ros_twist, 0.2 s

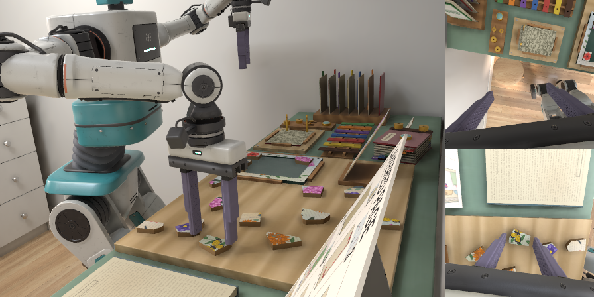R 382 -475 851, 0 0 -100, -91 42 0, 65. L 370 328 1054, 0 0 -100, 0 -100 0, 128. Base. Camera 518 -1116 1203, -16 94 -30, 99 15 -7

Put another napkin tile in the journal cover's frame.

right_twist: {linear: {x: -0.003, y: 0.000, z: -0.035}, angular: {x: 0.01, y: -0.02, z: -0.01}}
right_gripper: {position: 0.065}
left_twist: {linear: {x: 0.000, y: 0.000, z: 0.000}, angular: {x: 0.00, y: 0.00, z: 0.00}}
left_gripper: {position: 0.128}
cmd_vel: {linear: {x: 0.000, y: 0.000}, angular: {z: 0.00}}
